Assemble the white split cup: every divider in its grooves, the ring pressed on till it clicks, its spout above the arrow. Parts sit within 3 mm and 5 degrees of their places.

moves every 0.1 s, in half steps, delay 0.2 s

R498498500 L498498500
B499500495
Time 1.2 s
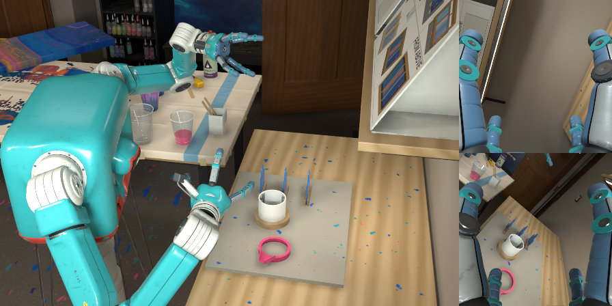C531 R490683520518507598598505482126t500427623i572500623m500572623r428500623e433732459 L510651629586507450451539422126t500573623i573500623m500427623r427500623e452698705

B497500482
L498496498 B494500463
R494496497 B492499448
L497496496 B490498440
B489497435
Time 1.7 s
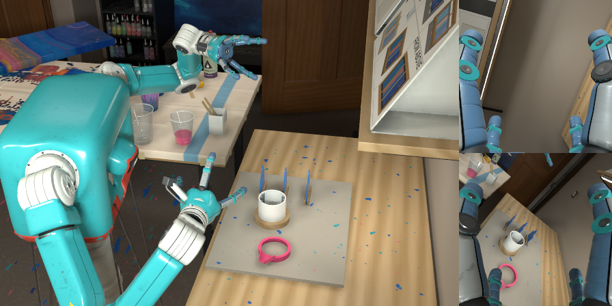C531 R482683513527507596596505473126t500427623i572500623m500572623r428500623e420732457 L512651619581507442444539426126t500573623i573500623m500427623r427500623e461698700

B490495435
B492493442
B494492453
B496491471
L499498503
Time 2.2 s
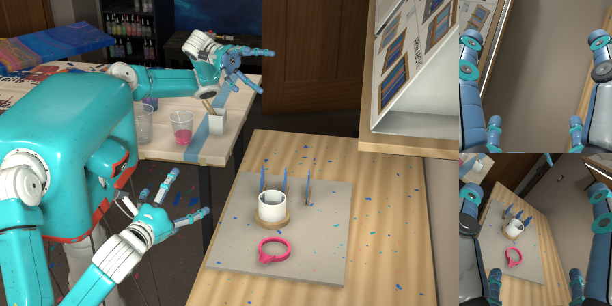C531 R465683499544507590589505456126t500427623i572500623m500572623r428500623e393732456 L514651598569507428432539438126t500573623i573500623m500427623r427500623e478698687

R502496504 L498498505
R499496503
hold
hold
hold
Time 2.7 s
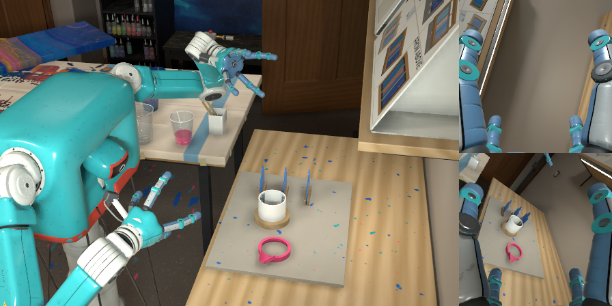C531 R463683498546507589588505454126t500427623i572500623m500572623r428500623e390732456 L514651596568507427430539439126t500573623i573500623m500427623r427500623e480698686

L501512506495502513500t500494500i494500500m500506500r506500500 B500500500
L501526513489506529500t500488500i488500500m500512500r512500500
L503536516486508541500t500488500i488500500m500512500r512500500
L506544519484508549500t500491500i489500500m500511500r511500500
L507552521484506557500t500494500i489500500m500511500r511500500
